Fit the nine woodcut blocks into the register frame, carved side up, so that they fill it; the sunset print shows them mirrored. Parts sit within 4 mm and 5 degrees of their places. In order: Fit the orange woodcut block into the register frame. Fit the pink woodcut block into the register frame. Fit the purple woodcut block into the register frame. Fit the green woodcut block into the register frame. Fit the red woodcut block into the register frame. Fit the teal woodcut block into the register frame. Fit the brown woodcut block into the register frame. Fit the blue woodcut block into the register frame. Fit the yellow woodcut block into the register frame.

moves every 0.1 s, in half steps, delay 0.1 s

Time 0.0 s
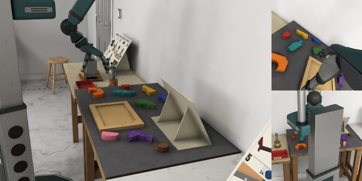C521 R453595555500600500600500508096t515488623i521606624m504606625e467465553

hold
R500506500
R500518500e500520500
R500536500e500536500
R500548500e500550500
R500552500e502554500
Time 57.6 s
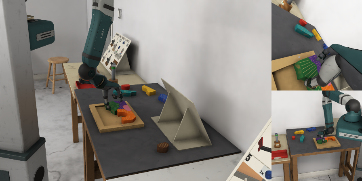C521 R479630537521598503569483571045t515505624i515588625m506543574e467497524

R494500497
hold
hold
hold
R500482504500498500500
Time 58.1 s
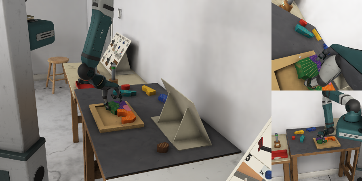C521 R478630536521598503568483571045t515506624i515588625m506543574e467497524

R501466510498496498500
R505462536495486494500
R509470563491476493500
R512480591487468489500
R513490607487462487500
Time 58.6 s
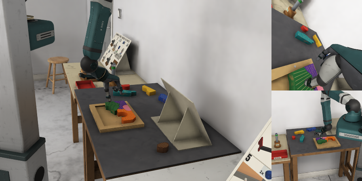C521 R480623545525597502559484579045t515506624i515588625m506543574e463490527

R514496617486462483500
R514498617486462483500
R514500617486464483500
R514504617488466483500
R512506617488466483500
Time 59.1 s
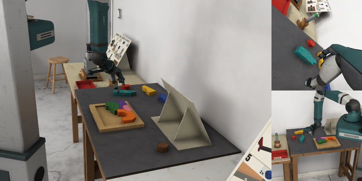C521 R485623578540592500524489597045t515506624i515588625m506543574e452489538

R512506615488468483500
R510506612490470483500
R511506603490472483500
R508508590493476485500
R506512574495482488500
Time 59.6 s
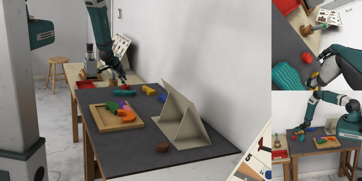C521 R489624603552585503499497600045t515506624i515588625m506544574e447496543

R502516550497488492500
R501518530497492494500
R499512514
hold
hold
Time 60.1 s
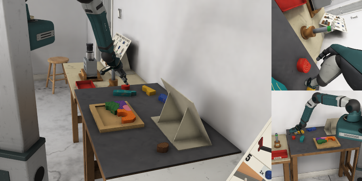C521 R490627612557582505490500600045t515506624i515588625m506544574e444505545

R498500500
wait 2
R500508500t500504500i501495500
R500516498500502502500
R500524498500502504500t500504500i500495500
R500528498t500504500i500495500
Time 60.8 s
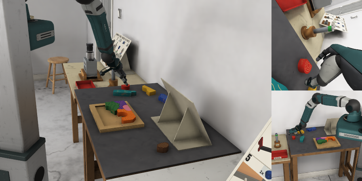C521 R490629612556583505491500600040t515508624i515584625m506544574e444506545

R500524500t500504500i500495500
R500518500500500500500t500504500i500495500
R500510500t500503500i500495500
R498506500t500504500i500495500
R500502500t500504500i500495500
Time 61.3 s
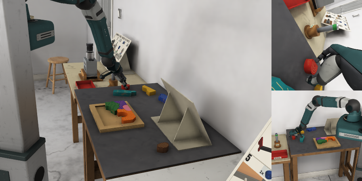C521 R490634612555583505492500600031t515514624i515577625m506544574e444512544

Rt500504500i500495500
R500500500t500504500i500495500
Rt500504500i500495500
Rt500504500i500495500
Rt500501500i500498500
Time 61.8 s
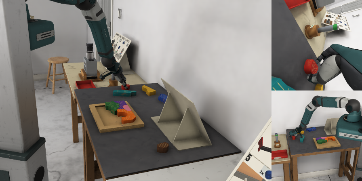C521 R490635612555583505492500600022t515519625i515569626m506543574e444512544

Rt500504499i500497499m500500499
Rm500500497
Rt500505499i500495499
Rm500500497
R500500500500502502500m500500497
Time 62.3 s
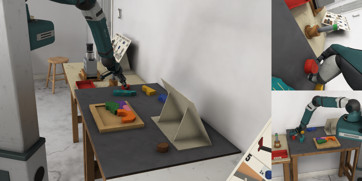C521 R490635612555583505492500600021t515520624i515568625m506544571e444512544

R502498500499510512500
R504498502500520524500
R506496503501530532500
R506496503503536538500
R508496501505542540500
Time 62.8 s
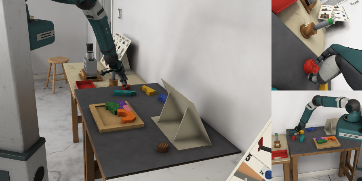C521 R490634613536593496512499599020t515520624i515568625m506544569e445511544

R508498499507548540500
R508498499511550537500
R506500499515550535500
R506500497517552533500
R506500495521552530500
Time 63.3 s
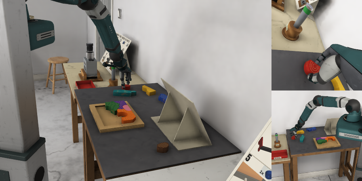C521 R491635612502600499553500584020t515520624i515568625m506544569e447512542

R506500495520548526500
R504500496520542522500
R504500496520534518500
R502500496517528513500
R502502496511516507500
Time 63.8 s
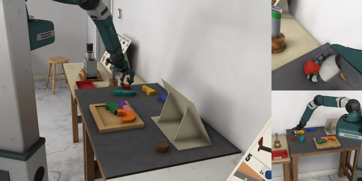C521 R491634612486598517578500562020t515520624i515568625m506544569e448512541

hold
R500500500
hold
R500496500t500506500i501494499m500500499
R500482498498498500500t500508499i501492498m500501498
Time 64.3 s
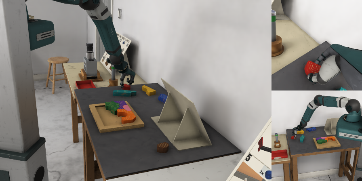C521 R491634612485597521581500559020t515520624i515568625m506544569e449511541

R499466494494496499500m500500497
R498456480484484495500t500509498i501491498m500500497
R497456462471470490500m500500497
R497464446463458489500
R498476436457448490500
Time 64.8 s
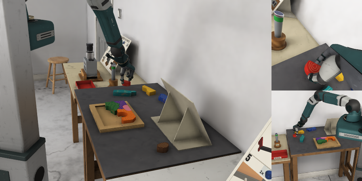C521 R491625604489599501569507572020t515521624i515567625m507544564e450498541

R498484432453442492500m500501499
R496488430455438494500
R496492426458438498500
R495494424458436502500
R497496424460434505500
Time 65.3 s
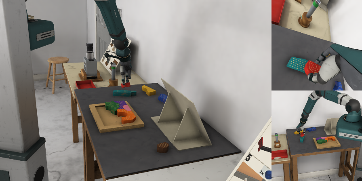C521 R490622584505592462524536590020t515521624i515567625m507545563e452491538

R497498422462432507500
R495500420467432511500
R495500418469432515500
R497500416471432519500
R497500414474432524500
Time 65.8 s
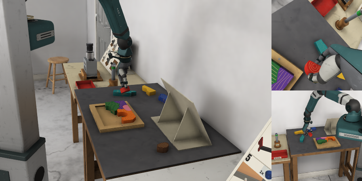C521 R490621563526580446468559574020t515521624i515567625m507545563e456489535

R498498412476432528500
R498498412481434532500
R498500410487436535500
R498500408489436539500
R498500406496438545500
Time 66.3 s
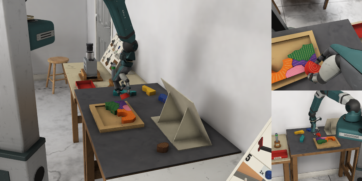C521 R490621540534582453420551531020t515521624i515567625m507545563e462489528

R500500406500442548500
R500502408504448548500
R501504414510454547500
R502506426512462543500
R501508442513472537500
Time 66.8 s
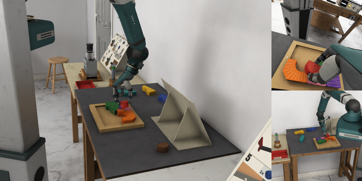C521 R490622518515595471401513491020t515521624i515567625m507545563e472493516

R501516460510482525500
R500520476507490515500
R497514490503496508500
hold
hold
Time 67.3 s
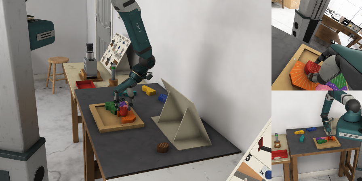C521 R490625511504597477402500482020t515521624i515567625m507545563e475498511

R500500500
R500500500500500500500
R500504500502498500500
R500508498504496502500
R500508498
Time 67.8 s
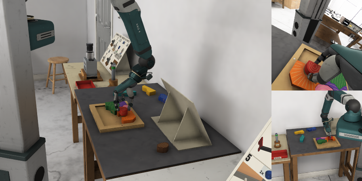C521 R490625512505597478402500481020t515521624i515567625m507545563e475499511

R500506500
R500508500
R498510500
R498510500
R500508500
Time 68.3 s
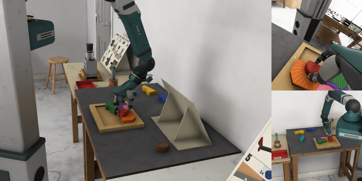C521 R490628511504598479402500480020t515521624i515567625m507545563e475501511

hold
hold
R500500502
hold
hold
hold
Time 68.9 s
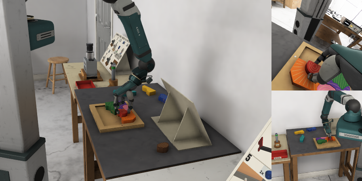C521 R490629511504598479402500480020t515521624i515567625m507545563e475502511

Rt500504499i500495499
R500500498t500501500i500499500
Rt500498500i500502500
Rt500496500i500504500
Rt500494500i500509500m500499503
Rt500496500m500499506
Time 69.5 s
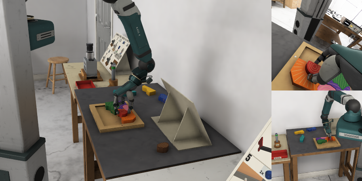C521 R490629511504598479402500480025t515518624i515571625m507545563e475502511

Rt500499500m500498507
Rm500500506
Rt501501500m500500505
R500498500
Ri500499500
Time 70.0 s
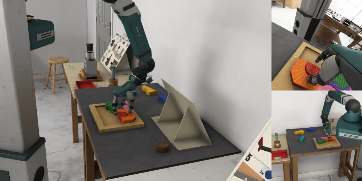C521 R490629511504598479402500480030t515516624i515578626m507544572e475502511

hold
Rm500500501
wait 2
R498482504500500498500t500491500i501510500
R499466512497504492500
R495462535494512476500
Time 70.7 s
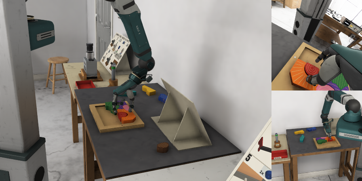C521 R490626512505598479402501481036t515512624i515582626m507544574e475500511

R491470557493522462500i500502500
R489480579494532450500
R490488591497542446500
R492494593505550445500
R494498591514554449500
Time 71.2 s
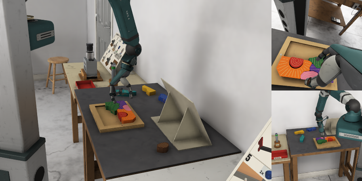C521 R489620530535588468408538506043t515507624i515586626m507544574e467486522

R498500589520556452500
R500500588527560460500
R500502588531560465500
R500502588536560471500
R497502587540560474500
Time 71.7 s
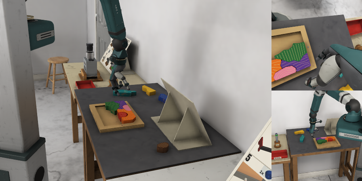C521 R488620555548580463449559562043t515507624i515586626m507544574e455481532

R497502587544560480500
R495504585549560486500
R497504583551558492500
R497506579552552496500
R496510573550546500500
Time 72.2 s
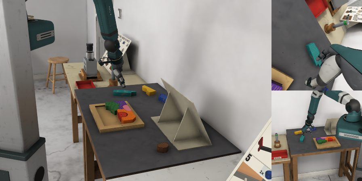C521 R487621577540588475497529596043t515507624i515586626m507544574e451483537

R497516560544540502500
R498520548539532505500
R499524532526520502500
R499528516516510501500
R501520506
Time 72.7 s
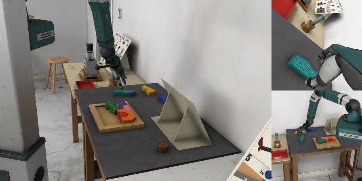C521 R487625588533594491520502598043t515507624i515586626m507544574e450490540

R500508502502502500500
hold
hold
R500510498500500500500t500506501i500496500
R500518498
R500524500t500505500i500496500
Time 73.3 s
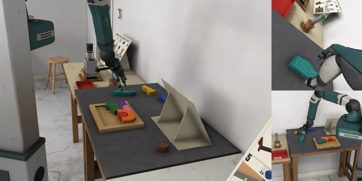C521 R487629588533594493521500598039t515510625i515584626m507544574e450495540

R500526500t500503500i500496500
R500526498i500496500
R500520500t500503500i500495500
R500512500t500503500i500495500
Rt500504500i500494500
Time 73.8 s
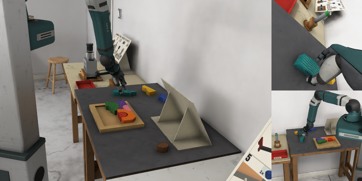C521 R487634589533594493521500598031t515515625i515578626m507544574e450500541

Rt500504500i500494500
Rt500504500i500494500
Rt500501499i500498499
Rt500504499i500496499m500500498
R500502500m500500497
Rt500505500i500495500m500500497
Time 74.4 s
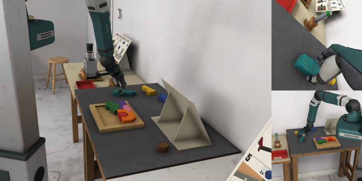C521 R487635589533594493521500598026t515517624i515573625m507544573e450501541

R500500500500502502500m500500497
R502498500503512510500
R504500500506524518500m500500497
R506500499508534525500
R506498499513542531500
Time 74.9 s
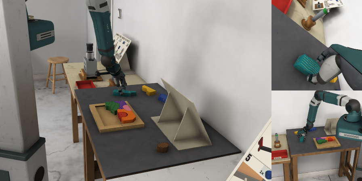C521 R487635589526596492529500596026t515517625i515572626m507544569e451500540

R506498497517548531500
R506500497519550531500
R506500495523552530500
R505500494524552528500
R503500494524546522500
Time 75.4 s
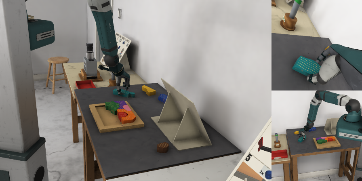C521 R487635589497600503566500575025t515518625i515572626m507544568e453500539

R503500494524540518500
R501502494521534514500
R502502496519528512500
R502500498511516507500
R502500498504506502500
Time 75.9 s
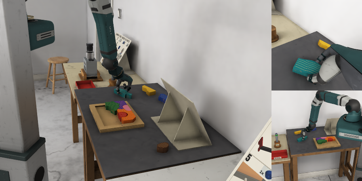C521 R487635588486596526588500548025t515518625i515572626m507544568e454501537

hold
R500500500
R500496500t501506499i501494499
R500482500t501510498i501490497m500500499
R500462498496496498500t501513498i501488497m500500497
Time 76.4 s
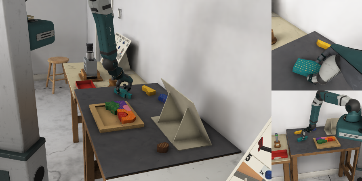C521 R488633588486595528589500546025t515518624i515572626m507544568e454500537

R497446486486486495500
R496438472475474492500t501514498i502487498m500500497
R495446460463460489500m500501498
R492460451455448488500m500501498
R489474447453440488500
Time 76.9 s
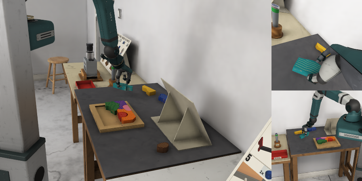C521 R487621579489599501574507567024t515519624i515572626m507544564e454484535

R489482443453436492500
R491486443455436494500
R491490441458434498500
R491494441460432499500
R489496439462432503500
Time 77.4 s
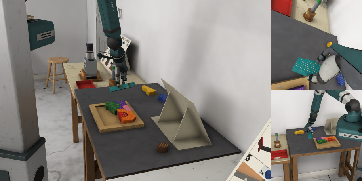C521 R485617564504593465533532589025t515519624i515572626m507545563e454477532

R489496437464430505500
R488496435469430509500
R490498433471430511500
R490500431473430514500
R490502429475428518500
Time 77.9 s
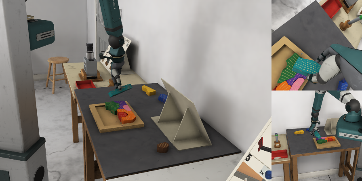C521 R483616545530581450470558576024t515519624i515572626m507545563e456474529

R490502427478428522500
R491502424480430526500
R491502422484430529500
R493502420489432533500
R493504420493434537500
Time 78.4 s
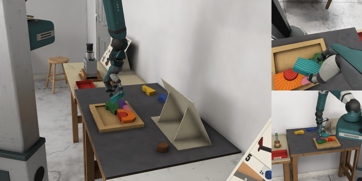C521 R481616528540582459425555536024t515519624i515572626m507545563e461475524

R493508422499438540500
R494510426503444540500
R494516436507454538500
R496524448509464531500
R497530470506478522500
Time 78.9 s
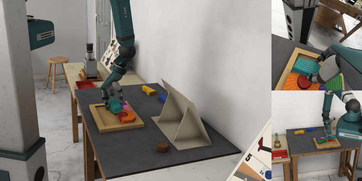C521 R480620508524595481403523490024t515519624i515572626m507545563e471481512

R497530486503488510500
R498520496
hold
R498500502500500500500
hold
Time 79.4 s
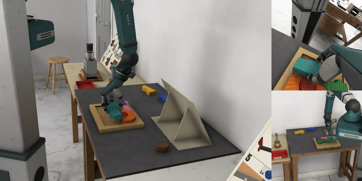C521 R479625506521596484403518485024t515519624i515572626m507545563e473485511

R500500500
R500506498502500498500
R500512498504498496500
R500516498
R500514500502498498500
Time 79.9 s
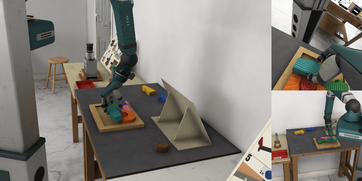C521 R479627506522596485403520485024t515519624i515572626m507545563e474486511

R500510502
R500506504
R500504504
R500504504
R500504504
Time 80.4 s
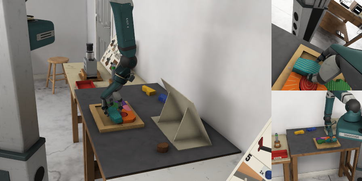C521 R480629507523596486403521484024t515519624i515572626m507545563e474488511

R500504504
R500504504
R502504504500500500500
R502504502
hold
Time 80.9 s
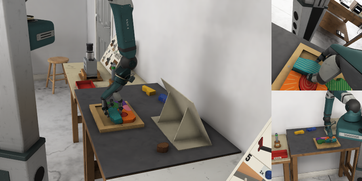C521 R480630508523596485403521484025t516519624i515572626m507545563e474489512

R500502498
Rt499513498
hold
hold
Rt500506499i501493499
Rt501500500i500500501
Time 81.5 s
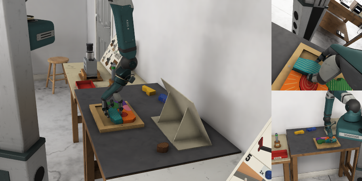C521 R480630507523596485403521484025t515519624i515572626m507545563e474490512

Rt500498500i500502500
Rt500496500i500504500
Rt500492500i500510499m500499503
Rt500495500i500508499m500500506
Rt500498500i500504499m500500506
